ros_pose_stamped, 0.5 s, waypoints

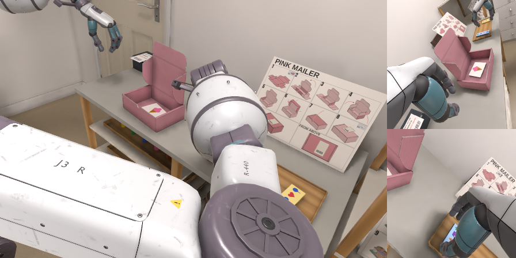R 732 -315 136, 2 -6 -100, 98 20 1, 68, tips 21 14 153, 30 102 154, 6 103 154. L 745 278 224, 4 -6 -100, -59 80 -7, 25, tips 21 -36 153, 30 -81 154, 6 -81 154. Base. Camera 135 -665 641, 64 47 -60, 64 -76 9
right_pose: {position: {x: 0.7315, y: -0.3152, z: 0.1358}, orientation: {x: 0.632, y: 0.774, z: -0.016, w: 0.026}}
right_gripper: {position: 0.0679}
right_thumb: {thumb_x: 0.0210, thumb_y: 0.0139, thumb_z: 0.1532}
right_index: {index_x: 0.0298, index_y: 0.1018, index_z: 0.1544}
right_middle: {middle_x: 0.0058, middle_y: 0.1027, middle_z: 0.1544}
left_pose: {position: {x: 0.7454, y: 0.2781, z: 0.2245}, orientation: {x: -0.311, y: 0.950, z: -0.034, w: 0.012}}
left_gripper: {position: 0.0245}
left_thumb: {thumb_x: 0.0214, thumb_y: -0.0358, thumb_z: 0.1528}
left_index: {index_x: 0.0296, index_y: -0.0808, index_z: 0.1542}
left_middle: {middle_x: 0.0057, middle_y: -0.0807, middle_z: 0.1543}
base: {forward: 0.0000, left: 0.0000, turn_left: 0.000}

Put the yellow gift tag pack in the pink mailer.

right_pose: {position: {x: 0.7448, y: -0.4076, z: 0.1345}, orientation: {x: 0.837, y: 0.547, z: -0.026, w: 0.014}}
right_gripper: {position: 0.0682}
right_thumb: {thumb_x: 0.0209, thumb_y: 0.0139, thumb_z: 0.1531}
right_index: {index_x: 0.0299, index_y: 0.1020, index_z: 0.1542}
right_middle: {middle_x: 0.0058, middle_y: 0.1026, middle_z: 0.1545}
left_pose: {position: {x: 0.7453, y: 0.2781, z: 0.2240}, orientation: {x: -0.311, y: 0.950, z: -0.034, w: 0.011}}
left_gripper: {position: 0.0248}
left_thumb: {thumb_x: 0.0216, thumb_y: -0.0355, thumb_z: 0.1529}
left_index: {index_x: 0.0296, index_y: -0.0812, index_z: 0.1545}
left_middle: {middle_x: 0.0060, middle_y: -0.0811, middle_z: 0.1543}
base: {forward: 0.0000, left: -0.0001, turn_left: 0.000}
